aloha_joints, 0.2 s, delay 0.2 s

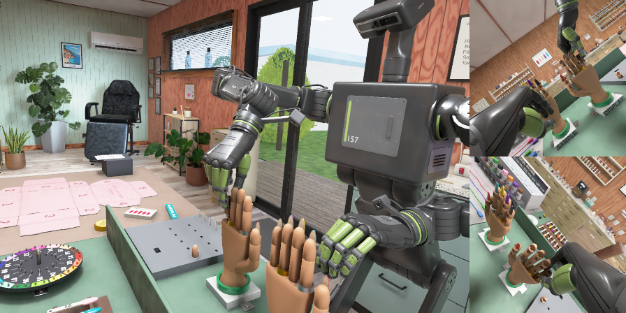R joints 100 25 -100 101 64 -64 66, 527 -14 1004, 1 1 -100, 95 31 1, 3, tips 15 35 124, 16 60 125, 7 45 63, -10 42 56, -22 42 51. L joints 37 68 -72 135 -29 -49 93, 451 177 940, 63 -19 -75, -72 21 -66, 8, tips 15 -36 124, 21 -58 125, 4 -58 125, -12 -58 122, -28 -60 109. Torso joints 425. Camera 858 461 1218, -57 -80 -21, -82 57 6
[0.642, 1.188, -1.263, 2.350, -0.509, -0.859, 1.620, 0.08, 0.015, -0.036, 0.124, 0.021, -0.058, 0.125, 0.004, -0.058, 0.125, -0.012, -0.058, 0.122, -0.028, -0.060, 0.109, 1.751, 0.443, -1.746, 1.761, 1.117, -1.116, 1.156, 0.03, 0.015, 0.035, 0.124, 0.016, 0.060, 0.125, 0.007, 0.045, 0.063, -0.010, 0.042, 0.056, -0.022, 0.042, 0.051, 0.425]

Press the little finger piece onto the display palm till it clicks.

[0.642, 1.188, -1.263, 2.350, -0.509, -0.859, 1.620, 0.08, 0.015, -0.035, 0.124, 0.021, -0.059, 0.125, 0.004, -0.058, 0.126, -0.012, -0.058, 0.122, -0.028, -0.060, 0.109, 1.745, 0.445, -1.749, 1.764, 1.109, -1.108, 1.147, 0.00, 0.016, 0.046, 0.120, 0.017, 0.049, 0.122, 0.007, 0.044, 0.063, -0.010, 0.043, 0.056, -0.022, 0.042, 0.050, 0.425]
